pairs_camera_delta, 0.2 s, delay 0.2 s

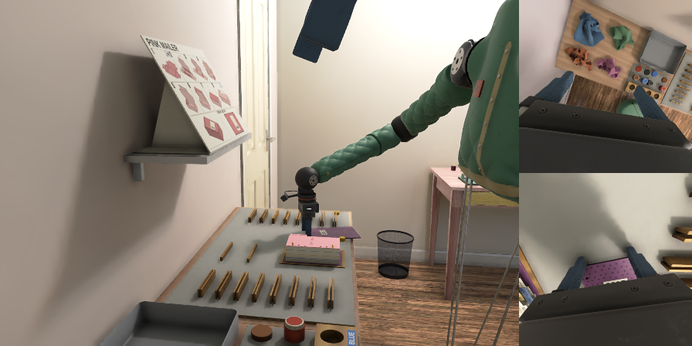R 180 224 1605, 1 98 21, -7 -20 98, 74. L 37 -90 273, -35 91 21, 5 -20 98, 110. Base. Camera 573, -1 -98 -21

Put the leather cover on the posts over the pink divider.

R: position x=+30 y=-5 z=+1 rotation rx=-0.1 ry=-0.1 rz=-0.3 | L: position x=+0 y=+0 z=+0 | base forward=+0 left=+0 turn_left=+0.0
